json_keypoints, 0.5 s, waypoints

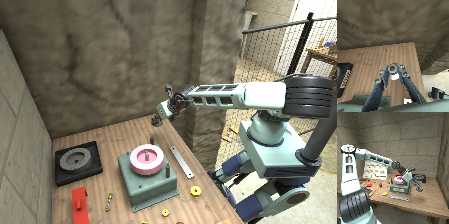R 493 -112 955, 38 -55 -75, -83 -56 -1, 26. Base. Camera 474 648 1527, -3 -82 -58, -100 4 0
{"arm": {"points": [447.0, -46.6, 1044.5, 511.7, -99.2, 955.2, 473.6, -125.0, 954.7]}, "base": [0.0, 0.0, 0.000]}

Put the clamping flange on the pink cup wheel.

{"arm": {"points": [449.8, 61.3, 1115.7, 522.0, 21.0, 1027.0, 498.6, -5.0, 1026.6]}, "base": [0.1, 0.0, 0.000]}
